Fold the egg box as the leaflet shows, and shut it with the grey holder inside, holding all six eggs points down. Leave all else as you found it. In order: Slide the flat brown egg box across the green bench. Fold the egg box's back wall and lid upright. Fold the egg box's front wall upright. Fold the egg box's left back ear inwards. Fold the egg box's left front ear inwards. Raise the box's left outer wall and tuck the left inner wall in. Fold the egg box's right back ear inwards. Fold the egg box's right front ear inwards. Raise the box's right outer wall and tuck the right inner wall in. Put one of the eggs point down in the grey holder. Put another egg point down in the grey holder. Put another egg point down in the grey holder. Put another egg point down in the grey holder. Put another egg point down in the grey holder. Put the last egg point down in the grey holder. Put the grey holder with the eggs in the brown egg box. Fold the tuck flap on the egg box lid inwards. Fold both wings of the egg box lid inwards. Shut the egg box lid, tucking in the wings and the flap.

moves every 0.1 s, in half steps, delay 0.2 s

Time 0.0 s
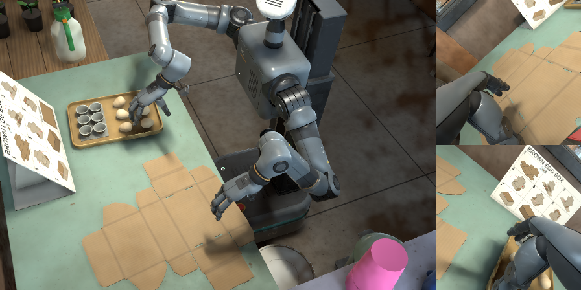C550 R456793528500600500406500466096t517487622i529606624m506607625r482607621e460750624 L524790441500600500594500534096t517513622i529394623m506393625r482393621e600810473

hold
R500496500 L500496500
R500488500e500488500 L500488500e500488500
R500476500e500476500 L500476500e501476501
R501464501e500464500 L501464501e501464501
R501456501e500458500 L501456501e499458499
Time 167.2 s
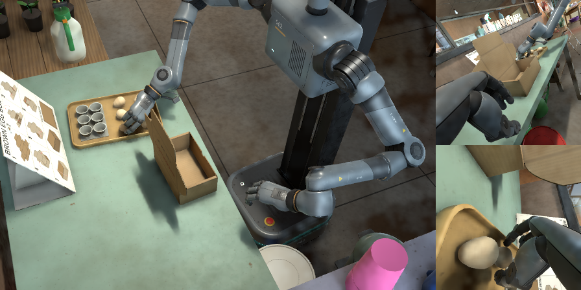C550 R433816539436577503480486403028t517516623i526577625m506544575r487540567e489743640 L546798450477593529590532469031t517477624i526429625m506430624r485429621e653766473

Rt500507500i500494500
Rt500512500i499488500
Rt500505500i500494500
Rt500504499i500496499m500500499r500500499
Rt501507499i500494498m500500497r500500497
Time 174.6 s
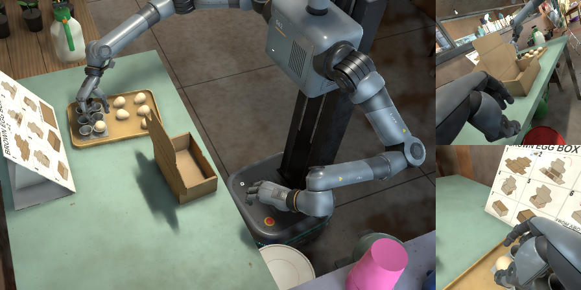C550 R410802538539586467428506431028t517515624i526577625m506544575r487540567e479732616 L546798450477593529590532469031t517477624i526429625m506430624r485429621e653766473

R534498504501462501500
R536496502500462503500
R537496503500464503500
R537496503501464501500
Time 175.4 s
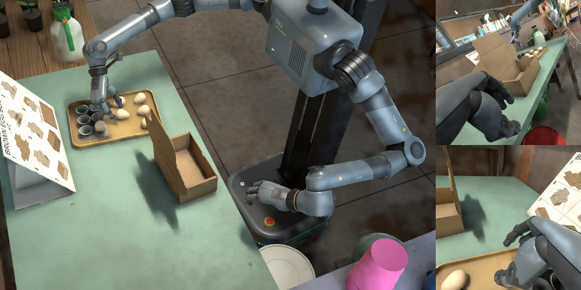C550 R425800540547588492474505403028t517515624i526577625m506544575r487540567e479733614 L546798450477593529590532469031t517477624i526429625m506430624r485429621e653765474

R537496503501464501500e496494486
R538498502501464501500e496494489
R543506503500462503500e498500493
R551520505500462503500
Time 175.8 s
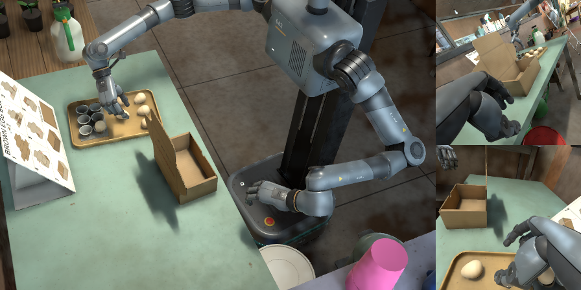C550 R433800541545589505501505400028t517515624i526577625m506544575r487540567e478733611 L546798450477593529590532469031t517477624i526429625m506430624r485429621e653765473

R560538508501464501500
R557542508501468501500
R533524502
R510508501500494500500
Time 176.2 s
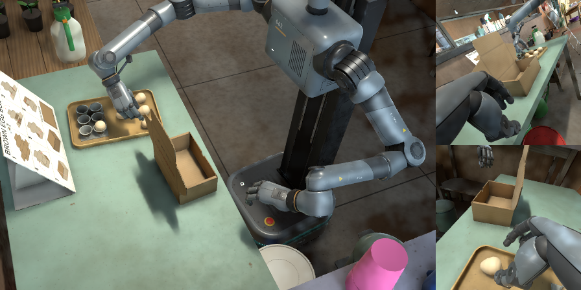C550 R445806543540590518531505405028t517515624i526577625m506544575r487540567e479735612 L546798450477593529590532469031t517477624i526429625m506430624r485429621e653765473

hold
hold
R500518500
R500538500
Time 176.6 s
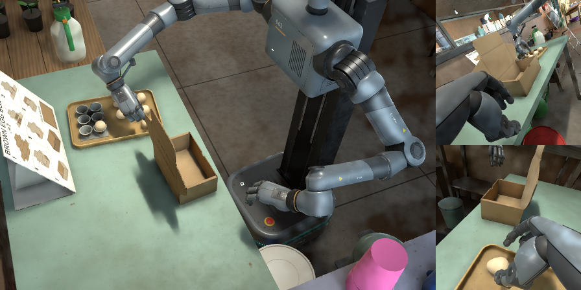C550 R447807544539590519533506406028t517515624i526577625m506544575r487540567e479736612 L546798449477593529590532469031t517477624i526429625m506430624r485429621e653765473

R500548500
R500544500
R500526500
R500508500
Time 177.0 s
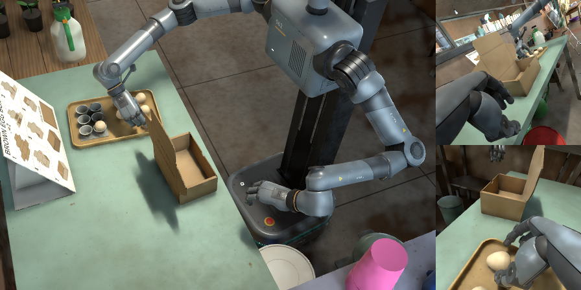C550 R447815544540590519533505406028t517515624i526577625m506544575r487540567e480739610 L546798449477593529590532469031t517477624i526429625m506430624r485429621e653765473

hold
hold
Rt500503500i500497500
Rt500509500i499491500
Rt500512500i499488500
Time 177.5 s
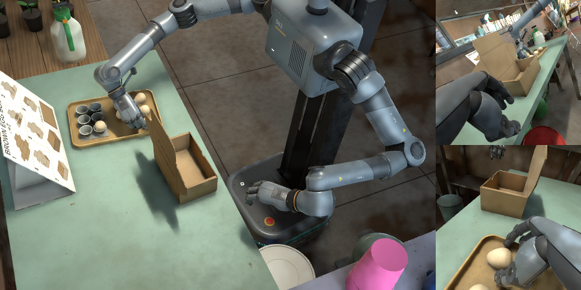C550 R447817544539590519533505406028t517515624i526577625m506544575r487540567e480741608 L546798450477593529590532469031t517477624i526429625m506430624r485429621e653765473

Rt501505499i500496499
Rt501507498i500493498m500500497r500500497
Rt501510497i499490497
Rt501510498m500500497r500500497
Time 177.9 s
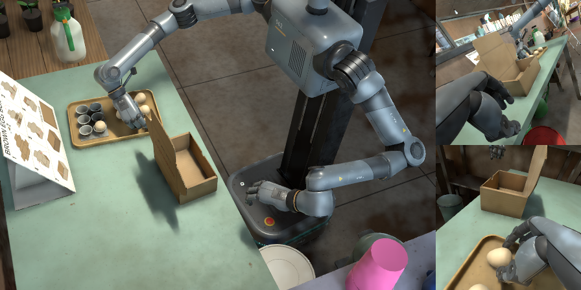C550 R447817544539590519533505406019t516522624i526570626m506544575r487540567e480741608 L546798450477593529590532469031t517477624i526429625m506430624r485429621e653765473

Rm500500497r500500497
Rm500500497r500500497
Rm500500497r500500497
R500494500m500500497r500500497
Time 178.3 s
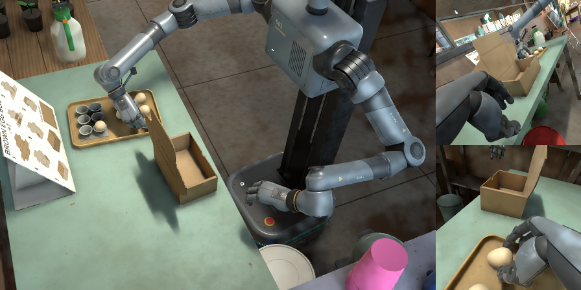C550 R447817544539590519533505406017t516523623i526570625m506544571r487540563e480741608 L546798450477593529590532469031t517477624i526429625m506430624r485429621e653765473

R497466500496500507500e493474529
R494440500492500515500m500500497r500501497e493458553
R484436500489500522500e498458557
R476448497483500528500
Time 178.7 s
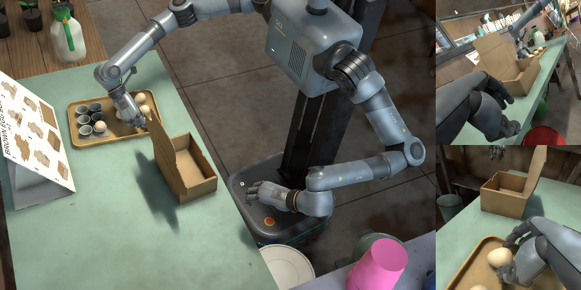C550 R446815543538591518533505406018t516523623i526570625m506544567r487540559e480739611 L546798449477593529590532469031t517477624i526429625m506430624r485429621e653766473

R468456493481500531500m500501498r500501499
R466460494482500532500
R464462495481500534500
R464464495481498534500
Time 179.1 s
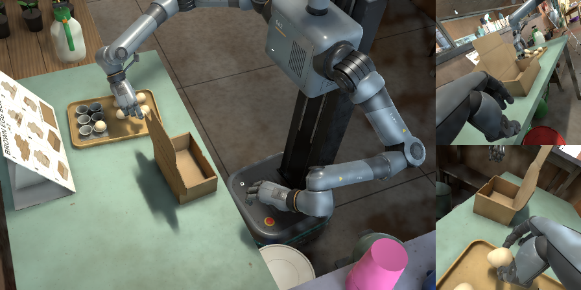C550 R441803542519598507532501405018t516523623i526570625m506544565r487541557e480732622 L546798450477593529590532469031t517477624i526429625m506430624r485429621e653766473

R457472494481498534500
R448482492480500535500e505494518
R443492489480500535500
R436498488481500534500
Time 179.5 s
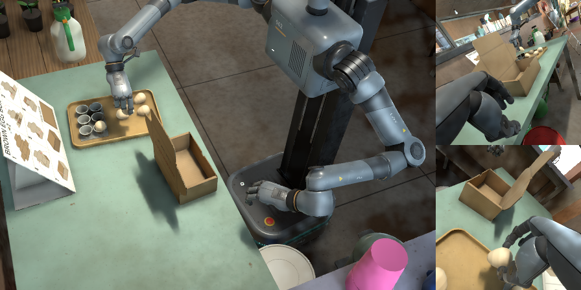C550 R430795540491599491534495406018t516523623i526570625m506545564r487542557e482729630 L546797450477593529590532469031t517477624i526429625m506430624r485429621e653766473

R433502489481500534500
R433502489482500535500
R436502488481500537500
R434502487480498535500
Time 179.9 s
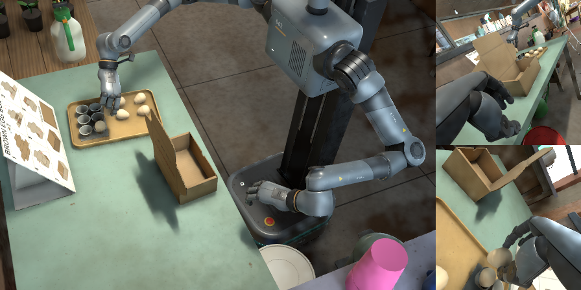C550 R417795537469593478535490407018t516523623i526569625m506545564r487542557e482732630 L546798450477593529590532469031t517477624i526429625m506430624r485429621e653765473

R433502489480498535500
R438504488482500532500e501534472
R461504492490502520500
hold
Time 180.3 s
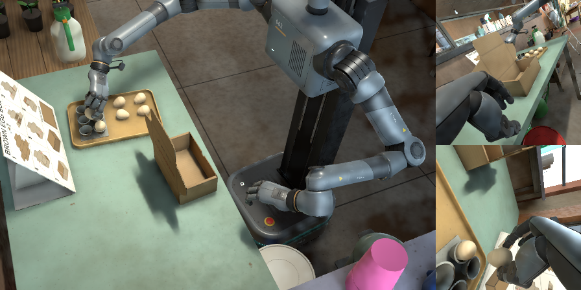C550 R402794534447578465540486409018t516523623i526569625m506545564r487542557e482739626 L546798450477593529590532469031t517477624i526429625m506430624r485429621e653765473

Rt503510499r500501500
hold
hold
hold
